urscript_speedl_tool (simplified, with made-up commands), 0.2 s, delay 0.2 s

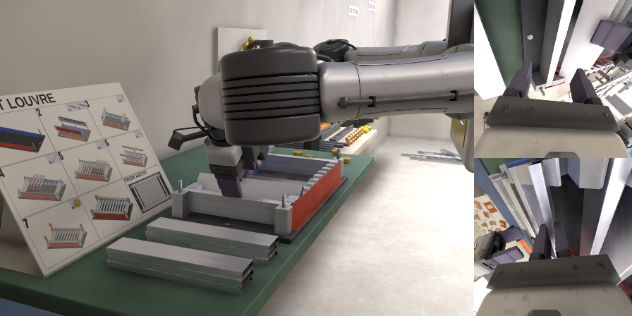R 2 290 1070, -28 72 -64, 29 70 65, 11. L 7 254 942, 19 87 46, 33 -50 80, 66. Base. Camera 365, 0 23 97, 100 -2 0

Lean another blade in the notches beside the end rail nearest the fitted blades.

right: speedl(in_tool([0.001, -0.001, 0.028, 0.00, 0.00, 0.00]), a=5)
right: rq_move(238)
left: speedl(in_tool([0.000, -0.232, -0.068, 0.66, 0.04, -0.03]), a=5)
left: rq_move(77)
set_base([0.000, 0.000, 0.00])
